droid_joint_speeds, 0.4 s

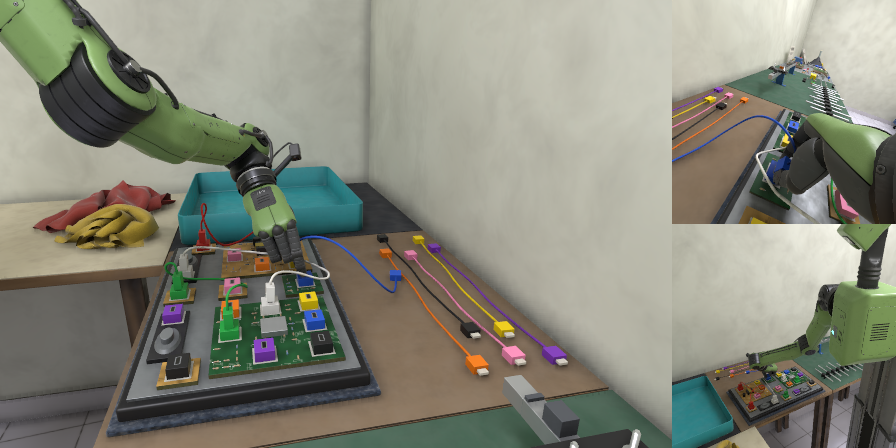R joints 0 32 72 -104 156, 273 -524 67, 4 -31 -95, -94 -34 7, 5, tips 15 33 124, 15 62 125, 7 45 63, -10 43 56. Torso joints 863. Base. Camera -369 -682 359, 94 14 -32, 15 -99 -1

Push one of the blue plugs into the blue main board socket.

[0.04, 0.01, -0.06, 0.00, -0.11, 1.00, -0.001, -0.014, 0.009, -0.003, 0.013, 0.008, 0.000, 0.000, 0.000, 0.000, 0.000, 0.000, 0.000, 0.000, 0.000, 0.000]
